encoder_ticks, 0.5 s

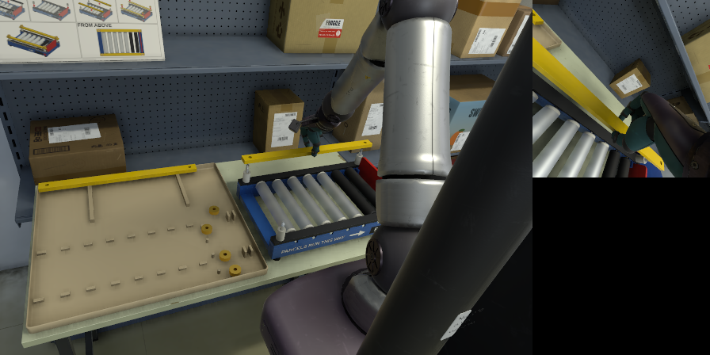R joints 19 40 -1 99 111 2 -135, 609 -189 147, 3 -26 -97, 100 1 3, 10, tips 15 29 124, 15 64 125, 7 45 62, -10 43 56, -22 42 51. Torso joints 663. Base. Camera -157 358 710, 71 -38 -59, -39 -91 13
2262,2507,2038,3177,3312,2068,512,10,15,29,124,15,64,125,7,45,62,-10,43,56,-22,42,51,663,0,0,2048

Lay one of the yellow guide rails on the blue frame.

2167,2519,1921,3187,3387,2128,493,0,17,48,118,18,46,119,6,44,63,-10,43,56,-21,42,51,663,0,0,2048
